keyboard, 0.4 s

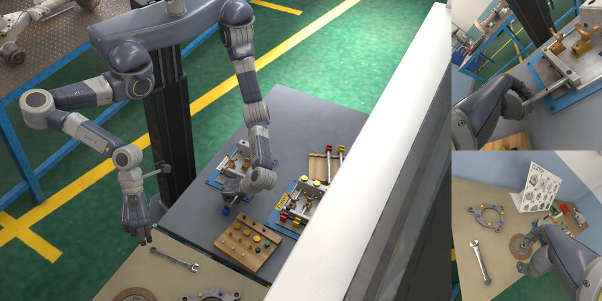R -256 1137 789, 0 100 0, 18 0 -98, 44, tips 16 17 124, 24 76 125, 6 76 126, -10 41 66, -21 39 60. L 10 1328 1060, -3 100 2, 85 4 -52, 7, tips 15 -35 124, 24 -58 125, 7 -58 125, -10 -43 56, -22 -41 51. Base. Camera 1358, -1 71 70, 100 2 0

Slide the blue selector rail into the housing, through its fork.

L> d15 w25 x7
